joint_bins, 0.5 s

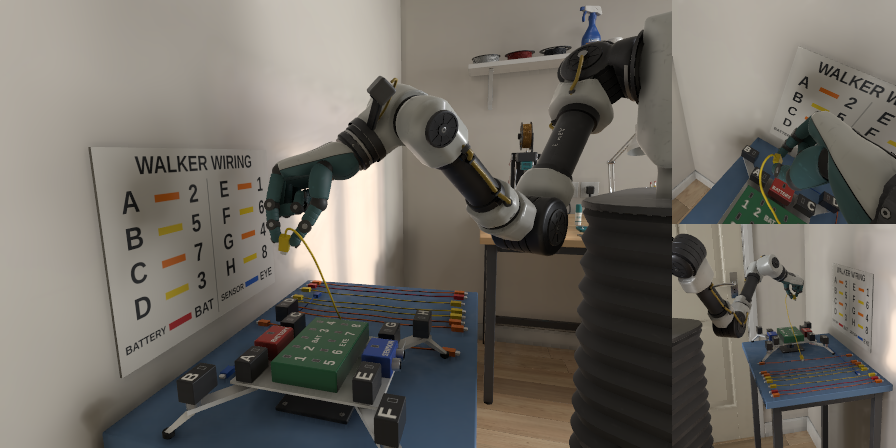R joints 37 1 92 -21 -77 48, 637 -290 232, 41 10 -91, 66 -72 22, 2, tips 15 35 125, 16 59 125, 7 45 64, -10 43 57, -22 42 52. Torso joints 368. Base. Camera 881 144 324, -59 -79 -16, -80 60 -4

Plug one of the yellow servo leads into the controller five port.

107 107 106 107 155 202 0 128 128 128 128 128 128 128 128 128 128 128 128 128 128 128 128 128 128 128
